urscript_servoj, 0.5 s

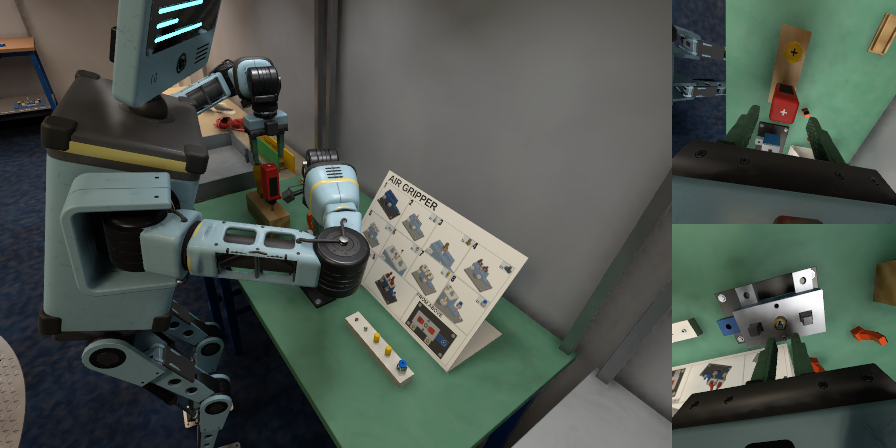R joints 102 27 -81 110 -95 97 -110, 424 -79 977, -2 1 -100, -21 98 1, 20. L joints 122 43 -77 127 109 -101 9, 347 160 1106, -1 0 -100, 98 21 -1, 66. Torso joints 454. Base. Camera 165 -822 1578, 31 75 -58, 93 -36 3
servoj([1.7808, 0.4750, -1.4150, 1.9206, -1.6518, 1.6942, -1.9231]) # right
rq_move(208) # right
servoj([2.1220, 0.7506, -1.3492, 2.2252, 1.9048, -1.7611, 0.1620]) # left
rq_move(102) # left
set_torso([0.454])
set_base([0.000, 0.000, 0.0000])

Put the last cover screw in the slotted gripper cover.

servoj([1.8190, 0.7739, -1.3690, 1.9980, -1.5790, 1.7160, -2.1464]) # right
rq_move(199) # right
servoj([2.1245, 0.7511, -1.3472, 2.2255, 1.9070, -1.7623, 0.1625]) # left
